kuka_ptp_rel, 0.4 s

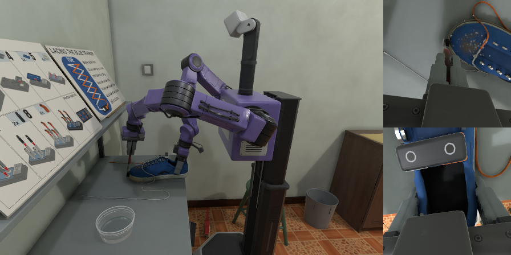R joints 137 -7 38 131 -94 -33 135, 350 -45 44, 29 3 -96, 7 -100 0, 73. L joints 115 14 59 86 -53 -67 12, 565 5 156, 22 -13 -97, -92 -36 -16, 9. Torso joints 739. Base. Camera 321 885 567, -4 -95 -31, -100 4 2

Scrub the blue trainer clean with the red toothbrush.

R: PTP_REL {A1 -0.09, A2 -0.02, A3 -0.05, A4 -0.02, A5 -0.18, A6 -0.01, A7 0.15}
R: GRIP(62.8)
L: PTP_REL {A1 4.72, A2 2.81, A3 -5.44, A4 5.18, A5 4.16, A6 4.96, A7 22.53}
L: GRIP(0.0)
